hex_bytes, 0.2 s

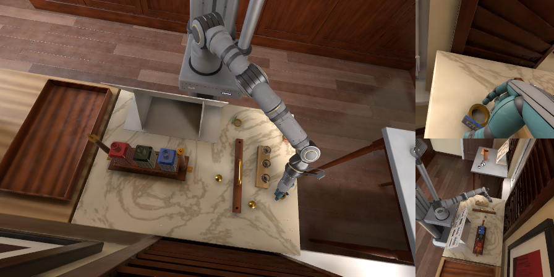R 366 787 99, 21 94 -26, -78 0 -63, 36, tips 13 5 104, 13 70 105, 5 37 62. Base. Camera 802, 7 92 39, 100 -8 0

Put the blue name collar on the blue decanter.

7FB8008058008008009348018127FE80080C80180080080F800800800
